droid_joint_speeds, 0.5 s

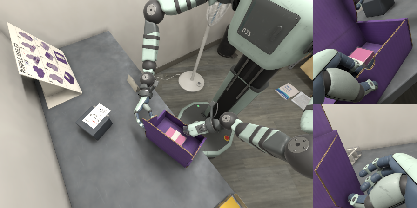R joints 69 35 54 82 -34 0 -24, 542 -34 914, 0 94 -35, 100 0 1, 23, tips 12 22 104, 18 67 106, 3 49 105, -11 51 102. L joints 80 24 24 114 -39 51 -58, 382 51 826, 4 -42 -90, -99 12 -10, 0, tips 15 -36 103, 16 -47 104, 3 -41 104, -10 -36 100. Torso joints 831. Base. Camera 651 198 1510, -27 -42 -86, -85 53 0

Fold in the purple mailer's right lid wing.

[0.00, 0.00, 0.00, 0.00, 0.00, 0.00, 0.00, 0.85, 0.001, 0.012, 0.000, 0.000, 0.000, 0.000, 0.000, -0.008, 0.000, 0.000, -0.012, 0.000, 0.00, 0.00, 0.00, 0.00, 0.00, 0.00, 0.00, 1.00, -0.002, 0.000, 0.001, 0.000, 0.000, 0.000, 0.000, 0.000, 0.000, 0.000, 0.000, 0.000, 0.000, 0.000, 0.000, 0.000]
